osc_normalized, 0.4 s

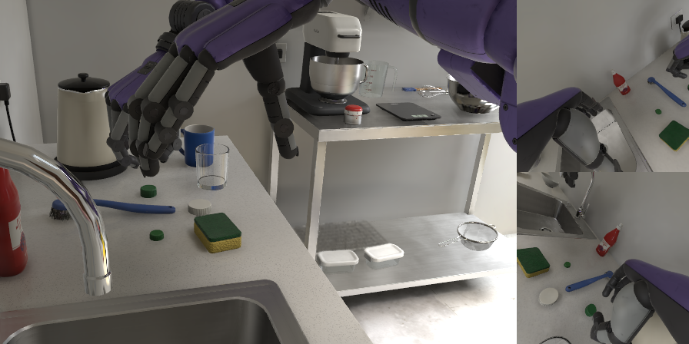R 897 -404 78, 0 0 -100, 86 50 0, 27, tips 28 44 200, 29 119 199, 11 76 129, -17 70 115, -37 69 104. L 823 12 253, 0 0 -100, -100 0 0, 168, tips 26 19 216, 37 -182 218, 7 -183 219, -22 -184 213, -49 -181 180. Camera 964 671 491, -27 -89 -38, -96 27 4

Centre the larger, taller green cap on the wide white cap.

[0.014, 0.011, -0.238, 0.000, 0.000, 0.000, 0.67, 0.009, -0.007, -0.036, -0.001, 0.026, 0.004, 0.000, 0.000, 0.019, 0.000, 0.000, 0.013, -0.001, 0.000, 0.016, 0.000, 0.000, 0.000, 0.000, 0.000, 0.000, -1.00, 0.000, 0.000, 0.000, 0.000, 0.000, 0.000, 0.000, 0.000, 0.000, 0.000, 0.000, 0.000, 0.000, 0.000, 0.000]
